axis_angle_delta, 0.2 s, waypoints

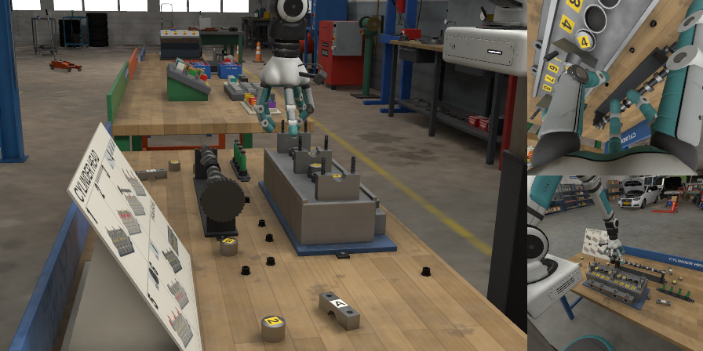R 559 -24 216, 3 -4 -100, 95 -30 4, 40, tips 0 -28 146, 112 -36 130, 16 23 147, -17 23 146, -111 -36 131. Base. Camera 816 1286 466, -16 -95 -26, -99 16 1

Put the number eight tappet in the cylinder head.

position: 2.8 4.6 -1.0; rotation: 0.66 0.54 0.52 3.4; gripper: 4.0; thumb: 0.0 0.0 0.0; index: 0.1 -0.1 -0.1; middle: 0.0 0.0 0.0; ring: -0.1 0.0 0.0; little: -0.2 -0.1 -0.1
base: 0.0 0.0 0.0
